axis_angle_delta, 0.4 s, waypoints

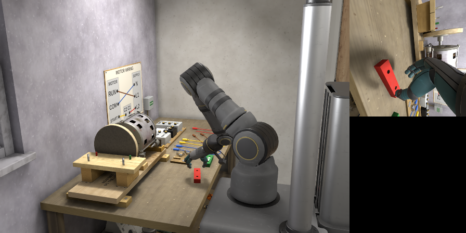R 318 -352 55, 14 -53 -84, 97 25 0, 44, tips 13 11 105, 17 68 105, 3 68 105. Base. Camera -6 899 612, 31 -92 -26, -95 -31 -2

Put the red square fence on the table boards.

position: 0.0 0.0 -2.6; gripper: 3.8; thumb: 0.0 0.5 0.0; index: 0.0 -0.3 0.0; middle: 0.0 -0.2 0.0
base: 0.0 0.0 0.0
